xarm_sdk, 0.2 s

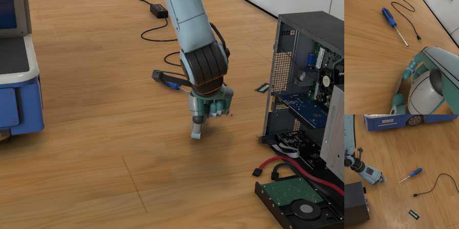R 373 626 5, -4 1 -100, -84 54 3, 22, tips 20 28 128, 20 83 130, 7 53 77, -12 49 69, -26 49 62. Camera 1283 236 573, -83 29 -47, 32 95 3
arm.set_servo_cartesian([373.4, 626.1, 4.7, 178.1, -0.8, -122.5])
arm.set_gripper_position(166)
arm.move_thumb(20.1, 27.7, 128.2)
arm.move_index(20.1, 82.6, 129.7)
arm.move_middle(7.2, 53.1, 76.7)
arm.move_ring(-12.2, 49.2, 68.9)
arm.move_little(-25.7, 48.8, 61.9)

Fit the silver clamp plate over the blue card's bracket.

arm.set_servo_cartesian([373.3, 625.2, 8.9, 178.0, -0.8, -122.4])
arm.set_gripper_position(53)
arm.move_thumb(19.9, 30.1, 127.1)
arm.move_index(20.3, 78.1, 128.2)
arm.move_middle(7.2, 53.1, 76.6)
arm.move_ring(-12.5, 49.4, 68.8)
arm.move_little(-25.3, 48.8, 61.6)
